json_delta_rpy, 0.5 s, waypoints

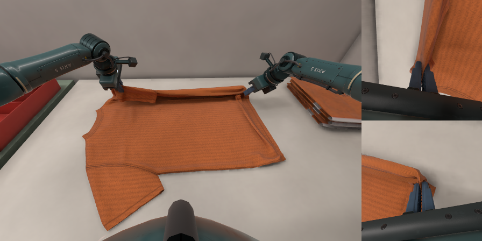R 711 -293 855, 48 30 -82, 53 -85 0, 4. L 674 242 895, 44 0 -90, -90 1 -44, 4. Base. Head 0 43. Camera 112 0 1243, 73 0 -68, 0 -100 0

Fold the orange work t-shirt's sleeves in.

{"right": {"position": {"x": -21.4, "y": 0.5, "z": -0.4}, "rotation": {"roll": -3.7, "pitch": 6.0, "yaw": -0.3}, "grip": 0.02}, "left": {"position": {"x": -42.0, "y": -3.0, "z": -5.2}, "rotation": {"roll": 0.1, "pitch": 11.6, "yaw": 0.0}, "grip": 0.03}, "base": {"forward": -0.1, "left": 0.0, "turn_left": 0.0}, "head": {"pan": 0.0, "tilt": -0.1}}
